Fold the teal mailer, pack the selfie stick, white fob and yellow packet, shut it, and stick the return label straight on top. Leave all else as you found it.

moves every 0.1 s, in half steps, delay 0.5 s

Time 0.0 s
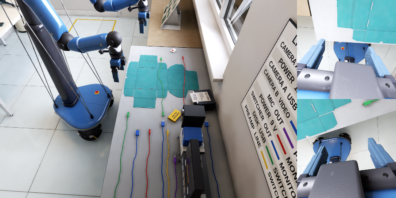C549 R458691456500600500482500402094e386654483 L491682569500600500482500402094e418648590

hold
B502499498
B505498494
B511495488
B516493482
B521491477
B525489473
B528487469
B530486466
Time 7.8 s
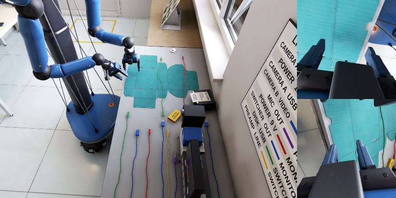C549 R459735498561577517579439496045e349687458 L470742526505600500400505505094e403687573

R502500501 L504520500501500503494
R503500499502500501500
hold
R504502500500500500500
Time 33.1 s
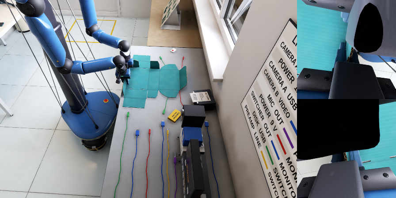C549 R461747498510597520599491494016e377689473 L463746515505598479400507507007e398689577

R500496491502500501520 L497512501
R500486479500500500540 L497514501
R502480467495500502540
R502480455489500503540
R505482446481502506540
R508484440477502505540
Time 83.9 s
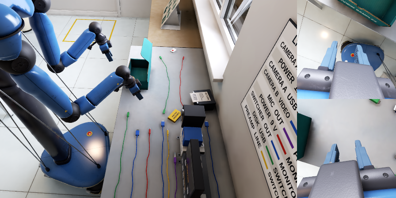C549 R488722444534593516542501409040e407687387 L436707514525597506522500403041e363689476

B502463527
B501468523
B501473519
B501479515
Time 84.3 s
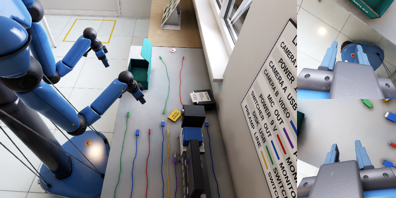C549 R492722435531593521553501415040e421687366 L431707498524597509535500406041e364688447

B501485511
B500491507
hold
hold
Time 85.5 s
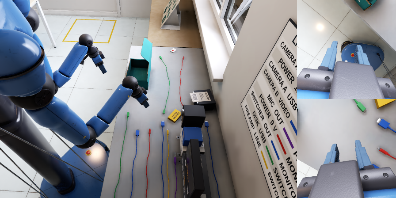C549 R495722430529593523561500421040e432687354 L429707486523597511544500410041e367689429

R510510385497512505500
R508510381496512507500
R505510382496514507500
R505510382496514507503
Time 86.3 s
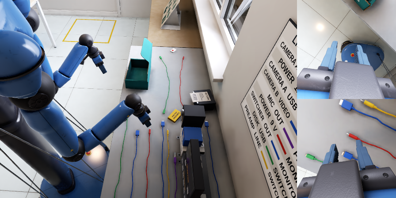C549 R498726396525595518551503414044e423689340 L429707486523597511544500410041e367689429

R499504381496514507500
R499504381494512506503
R497504380494512506500
R497504380496512507504
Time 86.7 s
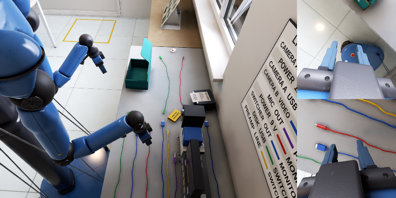C549 R499727370521597514543504410047e414689336 L429707486523597511544500410041e367689429

R497504380496510507500
R497502380494510506500
R495502379494510506500
R495502381496510507503
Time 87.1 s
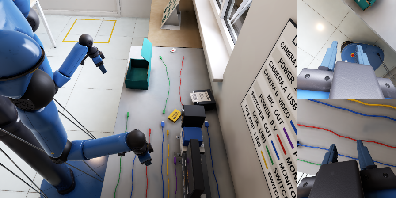C549 R498728345517598511534504406048e411688339 L429707486523597511544500410041e367689429

R495504381496510507500
R495504379496510507500
R495504379494510506500
R495504379495510504500
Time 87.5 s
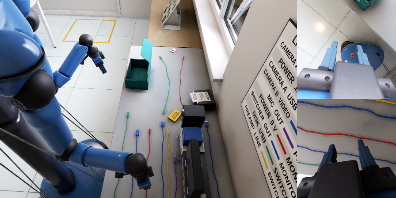C549 R497729318513599508526504404051e415689341 L429707486523597511544500410041e367689429

R495504379497510505500
R495502381497508505503
R495504381494508506500
R495504379494508506500
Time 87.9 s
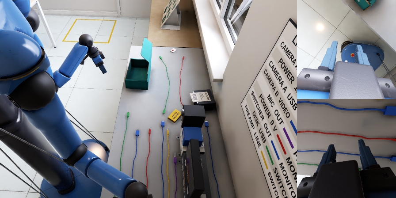C549 R496730293509599505519504402054e426689336 L429707486523597511544500410041e367689429

R495504379497508505500
R495504381498508504500
R494504385495508504500
R495504397495506504500
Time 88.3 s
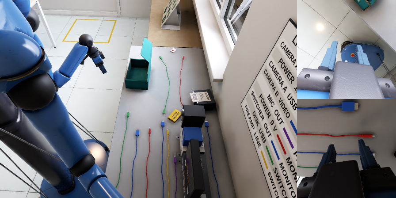C549 R494731263505600503511502401054e438685320 L429707486523597511544500410041e367689429

R497502423498504504500
R499500452499504502500
R501498478
hold
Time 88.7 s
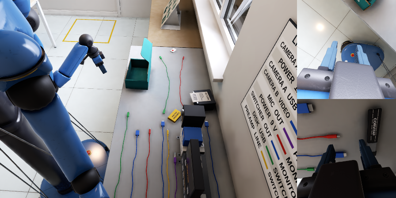C549 R493732241502600502506502400057e444680307 L429707486523597511544500410041e367689429

hold
hold
R501518498498500499497
R499536497498502499492
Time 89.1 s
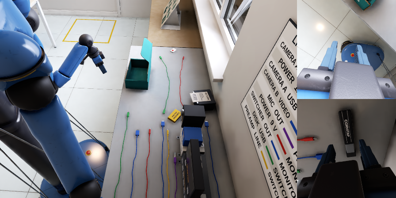C549 R492733226500600501502501400057e450671293 L429707486523597511544500410041e367689429

R498546499
R498548499499502502489
R496546498
R498536499
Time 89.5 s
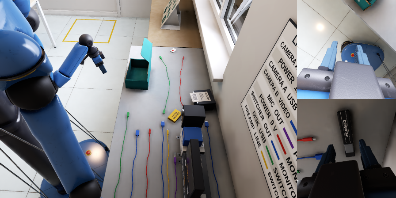C549 R492734226500600500502500400057e449672293 L429707486523597511544500410041e367688429

R498520499
hold
hold
R500498500498500499472
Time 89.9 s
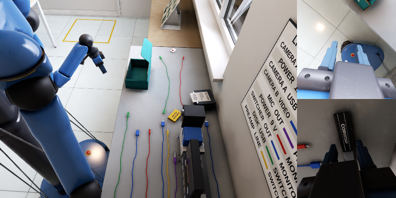C549 R492744226499600500501500400046e450671293 L429707486523597511544500410041e367689429

hold
hold
hold
hold
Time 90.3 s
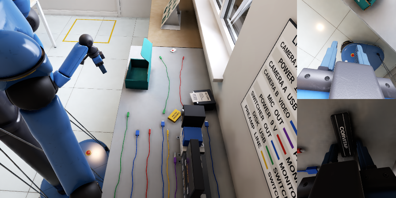C549 R491748226499600500501500400046e450670292 L429707486523597511544500410041e367689429

hold
R500496500
R500484500
R500468500
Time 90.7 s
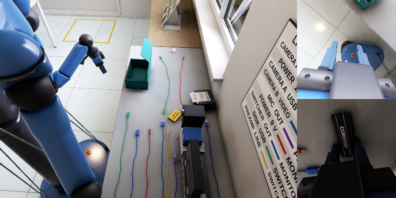C549 R491747226500600499501499400031e450670292 L429707486523597511544500410041e367689429

R500454500
R500448500
R499454502
R500466500
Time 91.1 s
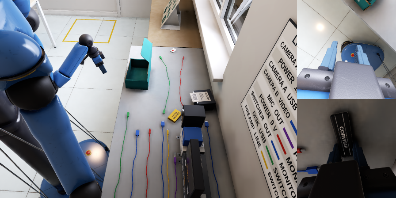C549 R491746226500600499501499400030e450671293 L429707486523597511544500410041e367689429

R500482500
hold
R500498500
hold
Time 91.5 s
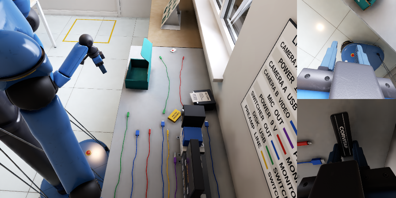C549 R491737225500600499501499400030e449672294 L429707486523597511544500410041e367689429

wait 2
B500502499
B500507495
B501514489
B502521483
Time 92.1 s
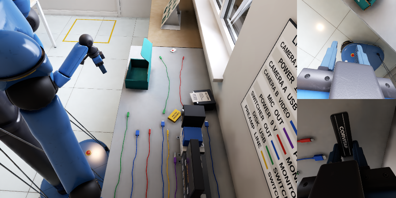C549 R491734226500600499501499400030e449672294 L429707486523597511544500410041e367689429

B502528478
B503535473
B504541468
B505546464
B505550460
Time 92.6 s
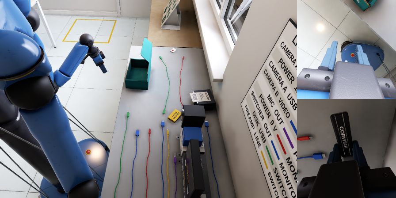C549 R488734226500600499499499400030e447672295 L430707487523597511542500409041e367689432

B505555456
B506559453
B507563450
B508565448
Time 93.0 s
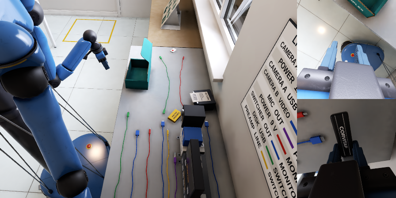C549 R470734232500600499491499400030e435672304 L433707497524597509535500406041e366689447

B507566447
B508567446
B508568446
B508568446
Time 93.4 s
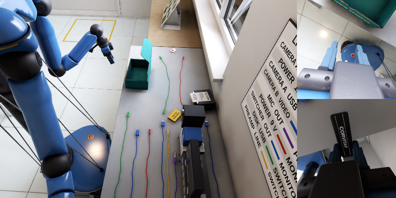C549 R442734244500600499478499402030e416672320 L441707512525597506522500402041e367689471

B507566448
B507564449
B506561451
B506557454
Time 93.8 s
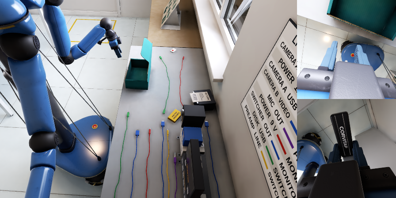C549 R410734264500600499462499407030e398672343 L453707528526597502506500400041e374689499

B506553457
B505549461
B504544465
B503538470
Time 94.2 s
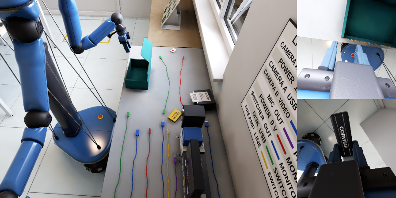C549 R382733289500600499448499415030e383672369 L467707543526597497490500401041e384689527

B502532475
B502525480
B502518485
B501511491
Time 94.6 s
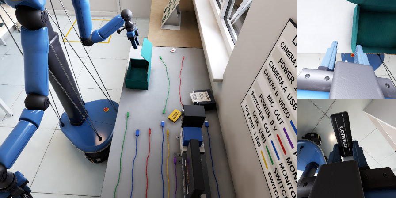C549 R363733312499600499437499422030e374672391 L481707552525597494476500403041e396689548

B500505496
hold
hold
hold
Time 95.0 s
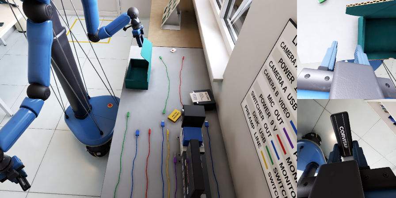C549 R352733329499600499430499428030e369672407 L490707558524597492468500405041e406689561

hold
hold
R511498508500498500500
R524498515501494498500
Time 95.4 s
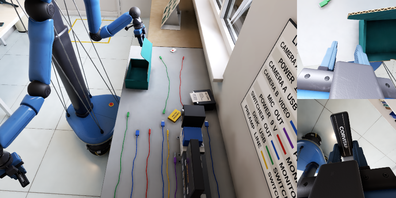C549 R351734331499600499430499429030e369672409 L491707558524597492467500406041e407689562

R528500515499492497500
R530500516499494497500
R531498519502494496500
R538498526502490496500
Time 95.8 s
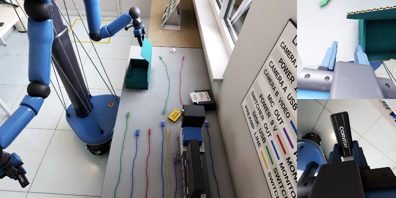C549 R350734330499600499430499429030e369672408 L491707558524597492467500406041e407689562

R564498537500484496500
R589500553501480494500
R602498560500476491500
R602496563501476489500
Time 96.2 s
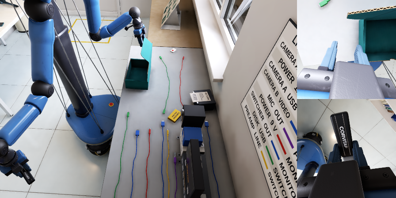C549 R357734334501600499433500426030e372676414 L491707558524597492467500406041e407689562

R598494567502476492500
R592492573500474491500
R589490576499472490500
R588488577500472491500
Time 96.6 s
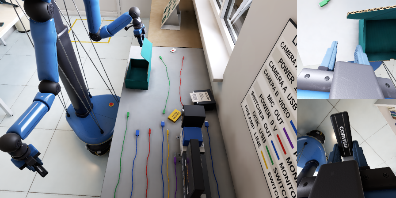C549 R370733342504600500442502419030e377680421 L491707558524597492467500406041e407689562

R587488579499472493500
R583488582498472492500
R578486586498472492500
R572482589498470492500
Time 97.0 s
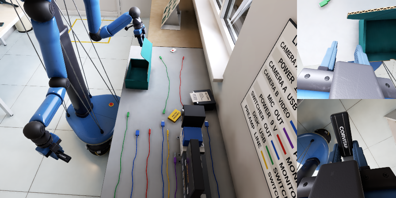C549 R391732357510599502458506409030e382685435 L491707558524597492467500406041e407689562

R568480592497470494500
R569480595497470494500
R565482597497468494500
R560480599496468495500
